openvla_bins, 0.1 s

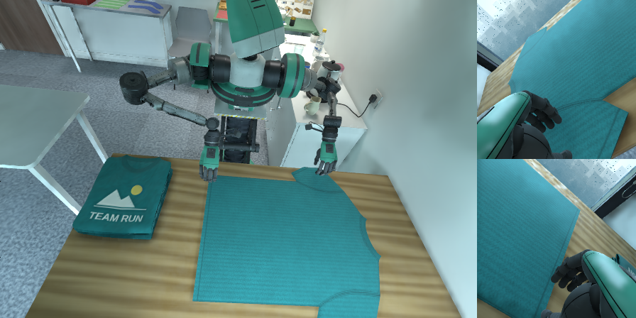R -109 65 935, -10 64 76, -2 77 -64, 40, tips 15 19 124, 21 74 125, 4 74 125, -12 75 122, -28 77 109. L 372 40 1017, -10 64 76, 2 -76 64, 40, tips 15 -19 125, 21 -74 125, 4 -75 125, -12 -75 122, -28 -77 109. Base. Camera 829, 10 -64 -76

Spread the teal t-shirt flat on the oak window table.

127 132 132 128 128 128 106 128 128 128 128 128 128 128 128 128 128 128 128 128 128 128 128 131 132 128 128 128 106 128 128 128 128 128 128 128 128 128 128 128 128 128 128 128 128 128 128
